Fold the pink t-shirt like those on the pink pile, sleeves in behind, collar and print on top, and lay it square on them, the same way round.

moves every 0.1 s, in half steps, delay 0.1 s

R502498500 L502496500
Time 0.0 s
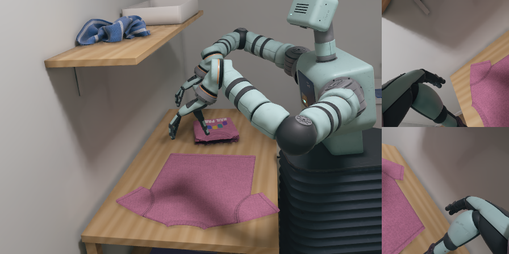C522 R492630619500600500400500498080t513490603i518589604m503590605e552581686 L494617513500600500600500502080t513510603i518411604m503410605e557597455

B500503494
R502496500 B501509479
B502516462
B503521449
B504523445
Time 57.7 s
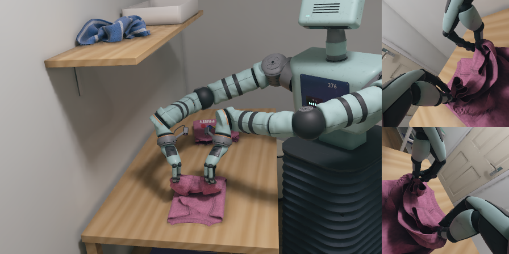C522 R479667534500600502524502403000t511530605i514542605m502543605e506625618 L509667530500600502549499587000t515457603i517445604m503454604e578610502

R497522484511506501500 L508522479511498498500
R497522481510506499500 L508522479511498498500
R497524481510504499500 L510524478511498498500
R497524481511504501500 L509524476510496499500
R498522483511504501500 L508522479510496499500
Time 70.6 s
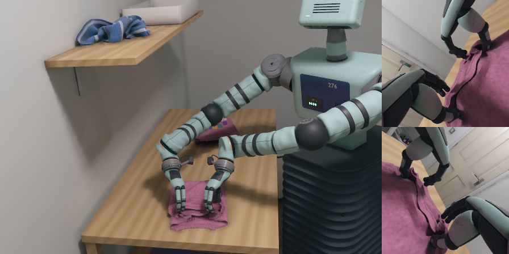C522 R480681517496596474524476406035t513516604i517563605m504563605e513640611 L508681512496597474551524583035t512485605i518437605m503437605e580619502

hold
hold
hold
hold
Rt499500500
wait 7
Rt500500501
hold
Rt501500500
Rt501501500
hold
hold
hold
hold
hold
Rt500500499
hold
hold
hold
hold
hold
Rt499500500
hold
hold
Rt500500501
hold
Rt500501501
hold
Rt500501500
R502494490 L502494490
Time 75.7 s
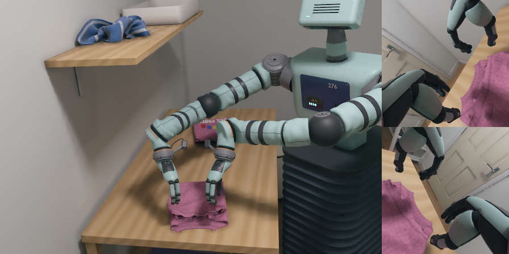C522 R478666507500600499523499403035t513516605i517563605m504563605e510623591 L509665504500600500545500589035t512485605i518437605m503437605e584609487

R504480510513502499500 L508482509513498499500
R503480513513500499500 L508482512514496498500
R505482514514500498500 L508482515513496497500
R503482516514502498500 L509484516511496498500
R506484519513502499500 L510486518513496499500
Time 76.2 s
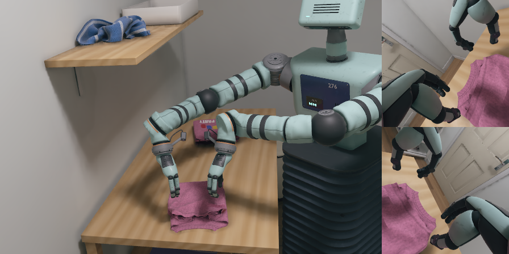C522 R478661511501599512522512403035t513516605i517563605m504563605e509618589 L511661507501599513542488590035t512485605i518437605m503437605e585606485

R506484519513500499500 L509486519514498498500
R505488514510500499500 L506488513510498499500
L505494506
hold
hold
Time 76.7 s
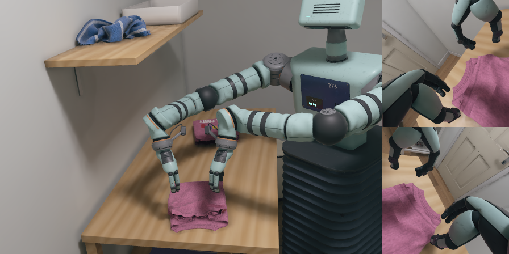C522 R478659514502598520521519404035t513516605i517563605m504563605e508615589 L512659511502598521540480590035t512485605i518437605m503437605e585606484

R504498499 L502498499
R503504495 L503504495499498498500
R504512489498498501500 L503512492
R502518485497498503500 L502520490497496500500
R501520480494498502500 L504524489494494500500
R501524480494498502500 L504526489494494500500
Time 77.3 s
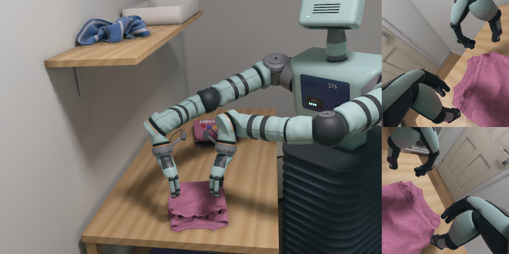C522 R478663511501598519522518404035t513516605i517563605m504563605e509616586 L512663509502598519537482591035t512485605i518437605m503437605e585607484

R503528482494498502500 L504530489494492500500
R504530483494498502500 L505532490494492500500
R502534485494498502500 L503532492494492500500
R504534489495498504500 L502534493493492498500
R505534493495498504500 L503536495493492498500
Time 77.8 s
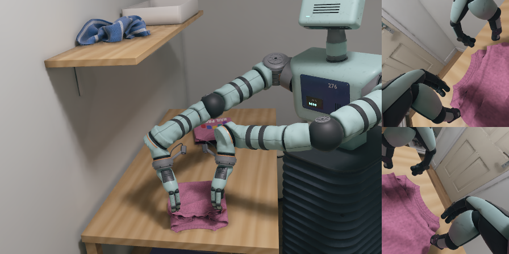C522 R477673506499599514524513404035t513516605i517563605m504563605e514619580 L512673506502599513530487594035t512485605i518437605m503437605e584612487

R503532497494498502500 L504534499496494498500
R503532500494498502500 L503530500497496500500
R504528502 L503528500
R507526502 L503526500
R506522500 L503522500
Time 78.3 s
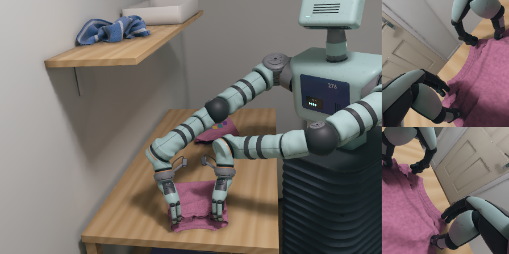C522 R477683505497599510526510404035t513516605i517563605m504563605e517623576 L512683505503599510526489596035t512485605i518437605m503437605e583617492

R507516502e535474443 L504518499
R510506505t500499499e525480462 L504508499
Re508496488
hold
Rt502501500
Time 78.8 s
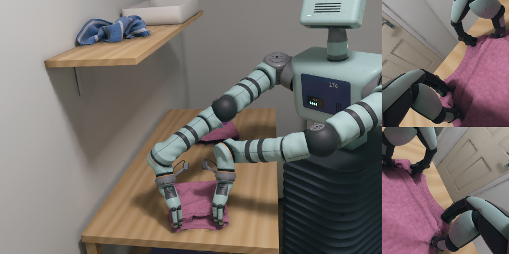C522 R477686504497599510526510404036t511515604i517563605m504563605e523619567 L512686505502599510526490596035t513485605i518437605m503437605e583620493

Rt502502500i500498500m500498500 Lt500496500i500502500m500502500
R502502506t501504500i500496500m500495500e491512514 L503500503t500493500i500505500m500505500
R502502509e484518525 L502502506
R504502510i500496500m500495500e484518527 L502502506t500494500i500505500m500505500
R502502511t501504500i500496500m500495500e486518526 L504502507t500494500i500505500m500505500
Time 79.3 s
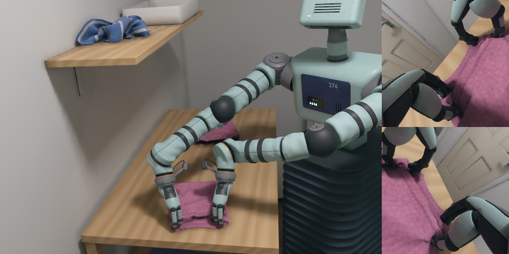C522 R477686505497599510526511404030t512517604i517560605m504559605e521620569 L512686506502599510526490596027t512481605i518441605m503442605e583620494

R502502511i500496500 L504502507
R502502511t501503501i500496500m500495500 L504502507t500494499i500505500m500505500
R502502511t501503501i500496500m500495500 L504502507t500494499i500505500m500505500
R502502511i500496500m500495500 L505502509t500494500i500505500m500505500
R503504513t500503500i500496500m500494499 L505502509i500506500m500505500
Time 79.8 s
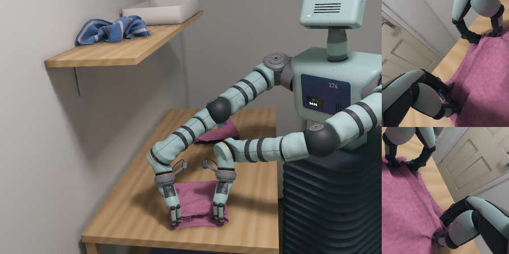C522 R476686506497599510525510404020t512522604i517555605m504554606e518623575 L513686507502599510526489596015t512475605i518446606m503448605e583620494

R503504513t500503500i500495500m500494499 L504502507t500495500i500506500m500505500
R501504513t501503500i500495500m500494499 L504502507t500494500i500507500m500505500
R501504510t501502501i500495500m500495500 L504504507t500494499i500508499m500506499
Rt501502501i500494500m500495500 L502504506t500493499i500508499m500507499
Rt501502501i500493500m500494500 Lt500498499i500503499m500507499
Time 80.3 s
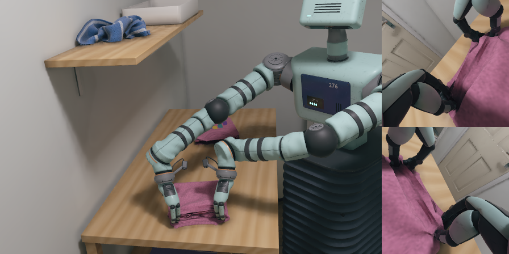C522 R476686508497599510526510404010t512526604i517550606m504548606e516624578 L513686509502599510526489596007t513471605i518451607m503452606e583620494

Rt501504500i500492499m500493499 Lt500496499i500506498m500502499
Rt501505500i500491498m500493499 Lt501484495i499513496m501506497
Rt501501500m500492499 Lt502473489i498519492m501509495
Rt501506499m500496498 Lt504466484i497524489m501512494
Rt502517495i499487495m500493496
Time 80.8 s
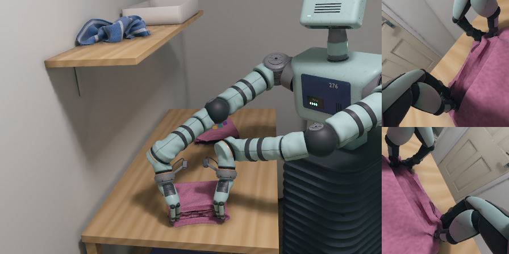C522 R476685508497599510525510404005t512526605i518545606m504543607e516624578 L513686509502599510526489596003t513470605i519454606m503454606e583620494

Rt503527489i498481492m501491494
Rt504531485i497478489m501489493
Rt504530485 Lt504468484
Lm501512493
R502498506t505530485i497480489m501489494 L503494503497500500500i497523488
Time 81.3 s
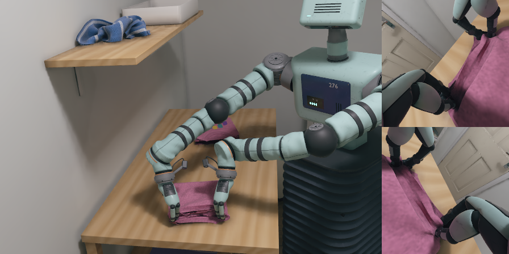C522 R476686508497599510525510404000t512529604i518542605m503542605e516624578 L513686509502599510526489596003t513469605i518454607m504454606e583620494

R501486507499500498500i497479489 L503484503
R502476509496500498500t505530485 L503474503496500501500
R507466508493502498500t505531485m502488493 L504466507494502502500i497522489m496512494
R507458508493502498500m502487493 L505460509493502501500
R507456508493502498500 L505458506493502501500
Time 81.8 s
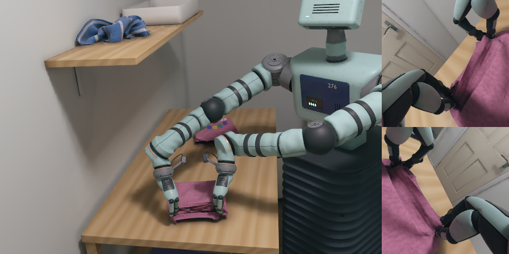C522 R476680509498600506525507403000t512529604i518541605m503542606e513625584 L513680510502600506527494596002t513469605i518455606m506454606e582617493

R505458509490502498500 L505458509491502502500
R505458512490502498500 L504458510491502502500
R503458513490502498500 L503458513491502502500
R503460516492502497500 L503458513491502502500
R505462517492502497500e488490529 L505464514491502502500
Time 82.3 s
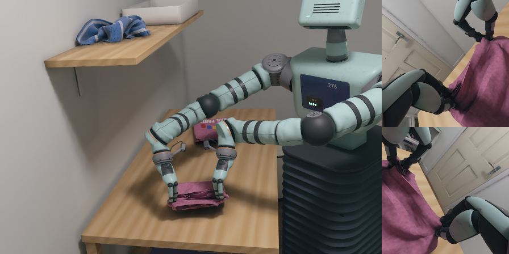C522 R476669511500600498523498403000t512529605i518541605m504542606e509625594 L513669512499600498529502596001t513469605i518456606m503455606e581611494

R505464517493502498500 L503468516493502504500
R503470516493502498500 L503470516494500502500
R503476513 L505476512496500501500
R502486509497500500500 L504486507
hold
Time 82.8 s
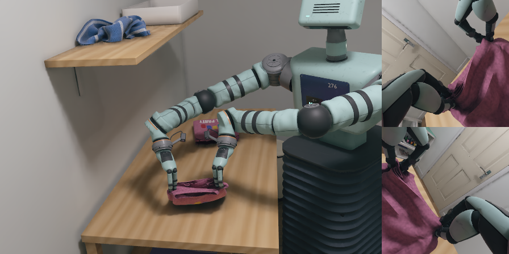C522 R477662515501600492521492403000t512529605i518541605m504542606e506623603 L513662516497600492530508595001t513469605i518456606m503455606e579606496

L503496500500500500500
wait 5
L504498499
hold
R504492502 L504492502498500501500
R504480510497502500500 L502478509496502501500
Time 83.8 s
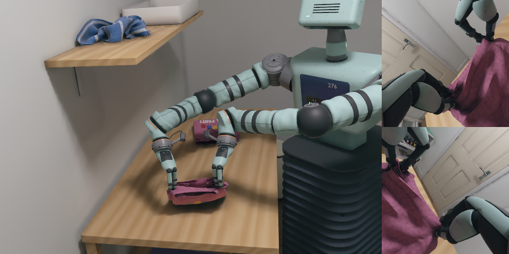C522 R477662515501600491521491403000t512529605i518541605m504542606e506623603 L513662516497600492530508595001t513469605i518456606m503455606e579605496

R502468520496504501500 L502466514494504500500
R501462526494504502500 L502458517493504498500
R503460527493504501500 L502456517493504498500
R503458527493504501500 L500454516492504499500
R501456526493504501500 L500452516492506499500
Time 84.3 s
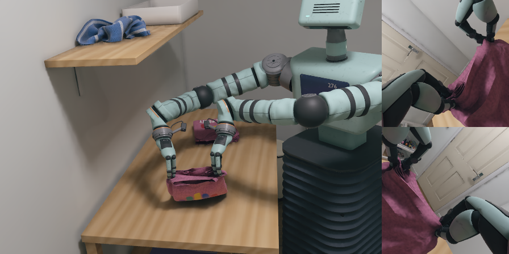C522 R476653521500599486518486403000t512529605i518541605m504542606e505621612 L513652520498599486534514593001t513469605i518456606m503455606e578600499

R504454526491504502500 L502450514492506499500
R504452526491506502500 L504450510490506501500
R504452526491508502500 L504450507490508501500
R504452523490510504500 L505450503490512501500e504460502
R506450522490514504500 L509450498490516504500e508452493
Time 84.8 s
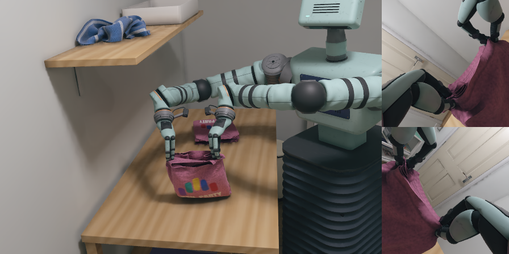C522 R476641528496597478512479403000t512529605i518541605m504542606e504617623 L512639523496597477540522589001t513468605i518456606m503455606e577591502

R510448520490518501500 L509450492490520504500
R514450519490520501500 L509450492491520502500
R516450518490522504500 L509454489491520502500
R517454517490522504500 L509460486489520502500
R520462514490522504500 L509466486490522504500
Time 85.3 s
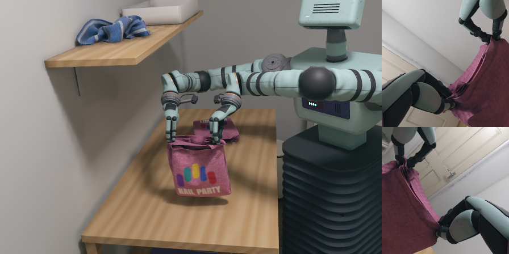C522 R478628533489595470495469405000t511529605i518541605m504542606e505612635 L514627520489595470555532577000t513468605i518455606m503455606e580580497

R521474508491522502500 L508474485493522504500
R521480503493522504500 L507482481493522504500
R521484497494522505500 L504486478493522504500
R522488494495522504500t506533484 L506488476495522504500e520534453
R522488494494522502500 L506490473495522504500
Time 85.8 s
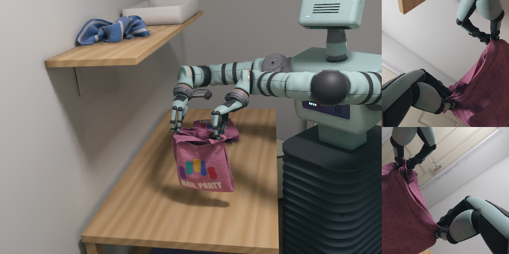C522 R483622534478592466476462411000t511528605i518539604m504539605e506608641 L514621515478592466569539561000t513468605i518455606m503455606e585580487

R522488491495522504500t506534484 L505492469495520504500
R522490489495520504500 L506492468495520504500
R523490487495520504500 L506492468495520504500
R522492486497520503500 L505492466495518504500
R521494484497518503500m501489494 L505492466498518504500
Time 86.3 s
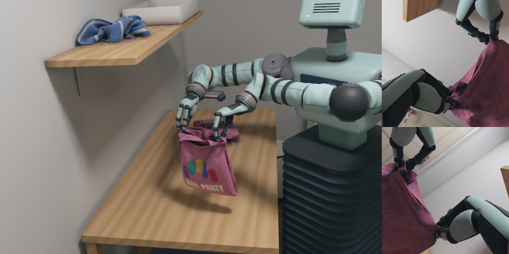C522 R488620532468589468460457419000t510528605i518539604m504540605e505610637 L514620507469589467578544545000t514468605i518455606m503455606e593586474

R521494484497516503500 L505494466498518504500
R521494484497516503500i497482489 L505496466497516503500
R518496484497516503500i497481489 L506496471497514503500
R518494484498514504500 L505496472497512503500
R517496485498512504500 L504496475497512503500
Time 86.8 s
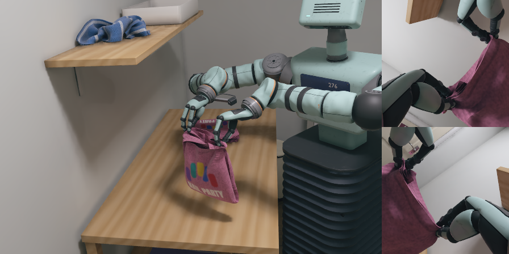C522 R492619527461587471449453428000t510530605i518540605m503539605e504613628 L515619498461587471583547531000t514468605i518455606m503455606e603588464

R515496487497508503500 L504496480497510503500
R508496493498504501500 L504496489
hold
hold
hold
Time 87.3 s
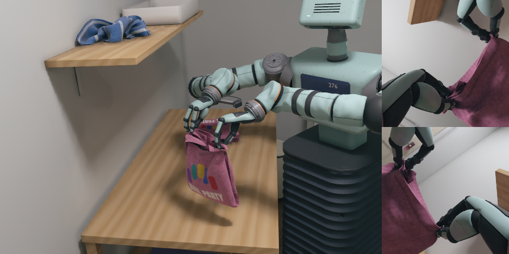C522 R494619525459586472446452431000t510530605i518540605m503539605e503614622 L515619494459586471584548526000t514468605i518455606m503455606e607589461

hold
hold
hold
hold
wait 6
B500501496
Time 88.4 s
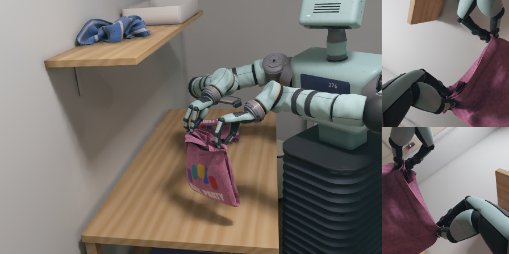C522 R494619525459587472446452431000t510530605i518540605m503539605e503614622 L515619494459586471584548526000t514468605i518455606m503455606e607589461

B500501490
B500502484
B501503478
B501505472
B501505466
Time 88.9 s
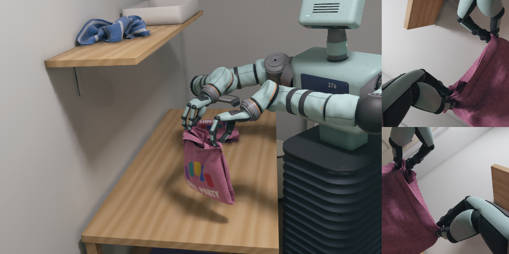C522 R492619531457586474443452434000t510530605i518540605m503539605e506614627 L511619499457586473585548522000t514468605i518455606m503455606e602589461

R504496499 B501506460
B501507455
B501508449
B502508445
B502509440
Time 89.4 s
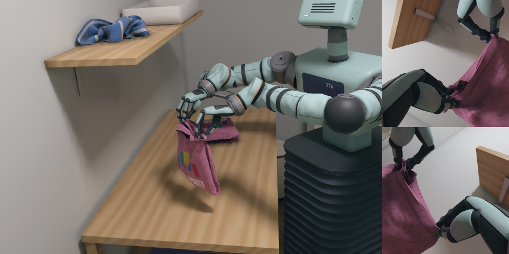C522 R487619550454587481433452444000t510530605i518540605m503539605e516614643 L501619516454586481587548508000t514468605i518455606m503455606e584589464

B502509436
B502510432
B502511428
B502511425
B502511423
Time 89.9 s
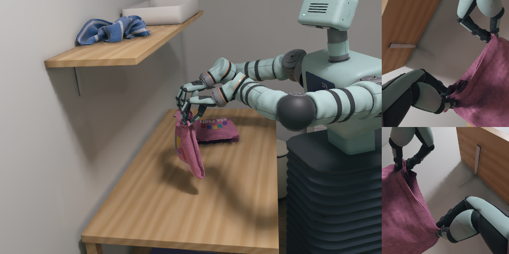C522 R486619582450587493421452463000t510531605i518540605m503539605e538614664 L491619545450587493586548486000t515468605i518455606m503455606e558589474

B503512421
B503513419
B503512418
B502512417
B502512417
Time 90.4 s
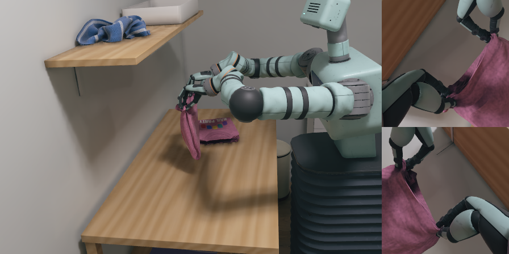C522 R495619619451587509413452489000t510531604i518540605m503539605e570614682 L489619583451587509578548460000t515468605i518455606m503456606e531589494

B503512418
B503512419
B502512420
B502512421
B503512423
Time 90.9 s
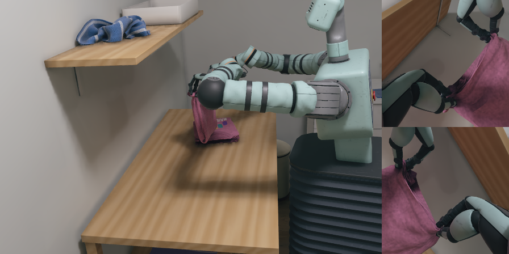C522 R517619653456587524414452517000t510531604i518540605m503539605e607614689 L499619620456587524561548437000t516468605i518455606m503456606e511589523

B503511427
B502510430
B502510433
B502510437
B502509441
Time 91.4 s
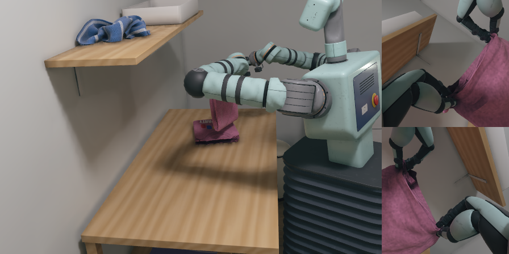C522 R543619676464587535422452540000t510531604i518540605m503539605e640614685 L517619650464587535541548423000t516468605i518455606m503456606e502589553

Lm501510494 B501508446
B501507451
Li497523488 B501506456
B501506461
B501505467
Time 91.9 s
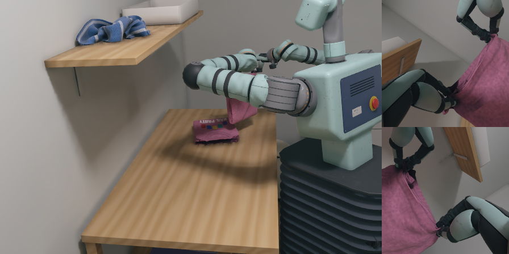C522 R566619687472586542432452555000t510531604i518540605m503539605e663614676 L535619667472586542525548416000t516467605i518455606m501458605e501589575

B501504474
B501503480
B500502486
B500501492
hold
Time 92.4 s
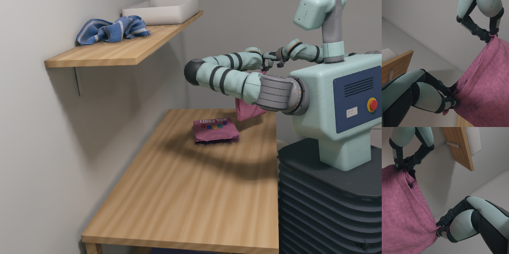C522 R577619691476587544438452561000t509531604i518540605m503539605e673614671 L545619673476586544516548414000t517467605i519454606m501458604e502589585

hold
hold
hold
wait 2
R493496499500502500500 L493496502500502500500
R483498501500504500500 L482498508500504500500
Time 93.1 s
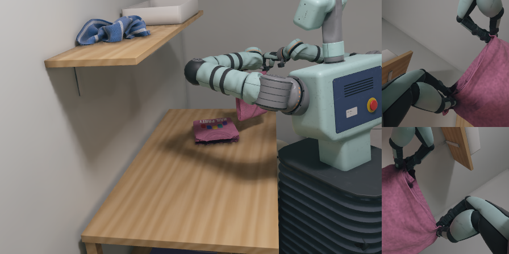C522 R578619691477587544438452562000t509531604i518540605m503539605e673614671 L545619674476586544516548414000t517467605i519454606m501458604e502589586

R478498504500506500500 L474500511500506500500
R473498506501506501500 L471500511501508501500
R471498506503508500500 L471498514503508500500
R472498507503508500500 L470498516501508499500
R469498507500508500500 L465498517500508500500
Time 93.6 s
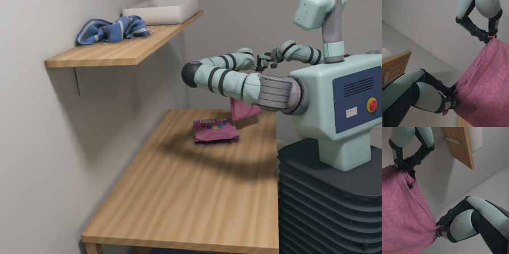C522 R572619693479586546441451565000t509531604i518540605m503539605e665616671 L539619678479586546511549413000t517467605i519454606m501458604e499591583

R466498507500510500500 L463498517501508501500
R465500509501510501500 L460500520503510500500
R462500509501510501500 L459500522503510500500
R461498510503510500500 L459500522500510500500e497496494
R461500510501510501500 L459500522500510500500e498494496
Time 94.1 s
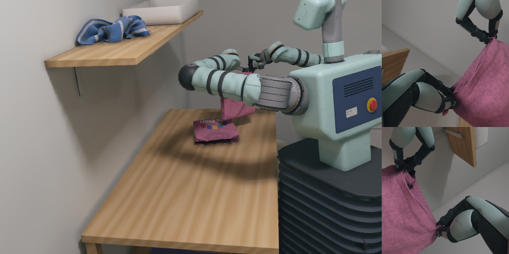C522 R562620696483586548448451570000t509531604i518540605m503539605e652617671 L528620684483586548504550413000t517467605i519454606m501458604e496592579

R461498510501510501500 L457498523501510501500e500498500
R461500510501510501500 L457500523501512501500e501496501
R461500510501510501500 L457500523501512499500
R461498510501510501500 L457498523501510499500
R462500509501510501500 L459500522501510501500
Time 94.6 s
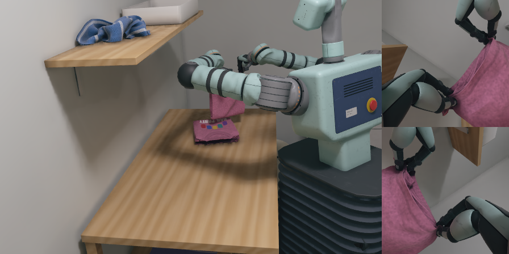C522 R550621700488586550455450574000t509531604i518540605m503539605e638616669 L516621691488586550494550413000t517467605i519454606m502459604e496590579

R465498509503510500500 L461500522501510501500
R467498510501510501500 L463500520500510500500
R467498510501508501500 L464496519501508501500
R471500509501508501500 L467494519503506503500
R472498507501508501500 L471496517501508501500
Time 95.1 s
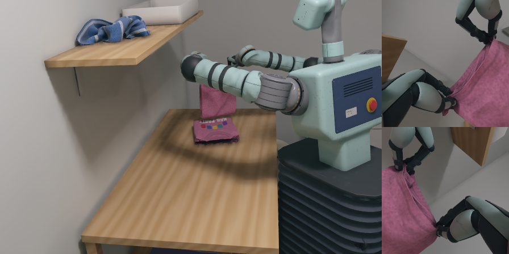C522 R540622703493585552462450578000t509532604i518540605m503539605e625614664 L504622698493585552486550415000t517467605i519454606m502459604e500585583

R475498507500508500500 L472500513500508500500
R478498507500506500500 L475500513501506501500
R480498504501504501500 L479498511501506501500
R485498502501504501500 L485498508501506501500
R494496503 L494498503
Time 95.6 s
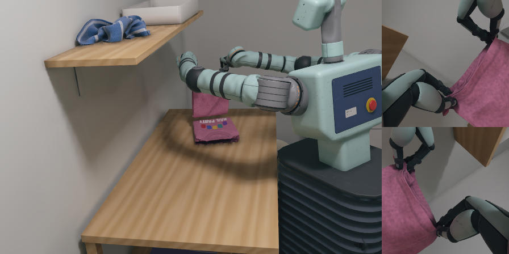C522 R532622706496585552467449580000t509532604i518540605m503539605e616611659 L495622703496585553481551416000t517467605i519454607m502459604e503598589

hold
hold
hold
L504496496
hold
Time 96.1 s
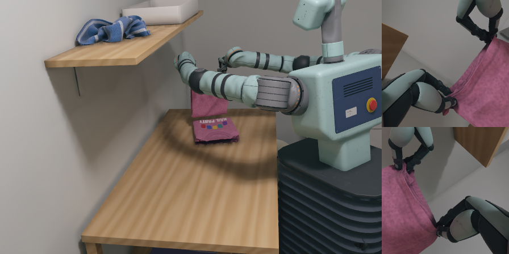C522 R531622706496585553468449580000t509532604i518540605m503539605e615610658 L494623704496585553480551417000t517467605i519454607m502459604e505599590

L507496495
R507496498e501492501 L510494495
L508494497500500500500
hold
R504498498
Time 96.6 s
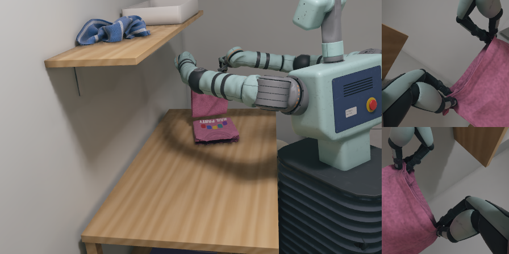C522 R531622706496585553468449580000t509532604i518540605m503539605e615609659 L495622704496585553480551417000t517467605i519454607m502459604e505599590

L504496496
hold
hold
hold
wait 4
R507504493500502500500 L508504494500502500500
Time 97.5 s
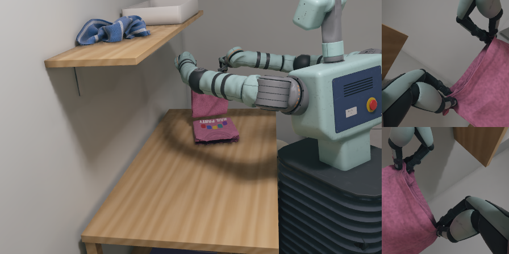C522 R532622707496585553468449580000t509532604i518540605m503539605e615609659 L495623704497585553480551417000t517467605i519454607m502459604e505599590

R511512488503504500500 L512512489501504501500
R513516485503506500500 L514518488503506500500
R513516482503506500500 L513520485503506500500
R509518478503504500500 L512518478503504500500
R507518474 L509518473503502500500
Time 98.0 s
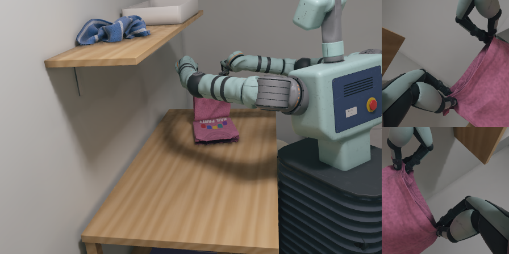C522 R534626704498584554471447580000t509532604i518540605m503539605e616613659 L497627702499584554477553418000t517467605i519454607m502459604e503603588

R508520470503502500500 L507518468503500500500
R507520466504502501500 L507516463504500501500e474504466
R505520464504500501500 L506518460504500501500e473502465
R505520462504500498500e500520494 L508518459503500500500e477502466
R506520460504500498500 L508518459504500498500e480500466
